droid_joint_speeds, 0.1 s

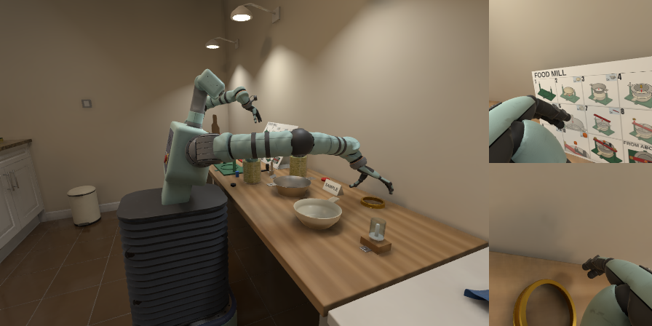R joints 101 58 -92 58 -133 78 -124, 727 -382 853, 0 1 -100, 68 -73 0, 81, tips 13 -31 89, 18 112 89, 3 110 91. L joints 144 94 -100 115 -130 104 -110, 538 313 1101, 26 -22 -94, -66 -75 0, 81, tips 13 10 103, 18 -89 104, 3 -90 105. Torso joints 139. Base. Camera -50 -1026 1210, 33 91 -25, 94 -35 -2

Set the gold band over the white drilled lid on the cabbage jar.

[-0.13, -0.20, 0.06, -0.47, 0.11, -0.20, -0.17, 0.00, 0.004, 0.050, 0.037, 0.000, -0.030, 0.017, 0.000, -0.057, 0.038, 0.00, -0.01, 0.00, -0.01, 0.00, 0.00, 0.00, 0.00, 0.000, 0.000, 0.000, 0.000, 0.000, 0.000, 0.000, 0.000, 0.000, 0.000, 0.000, 0.000, 0.00]
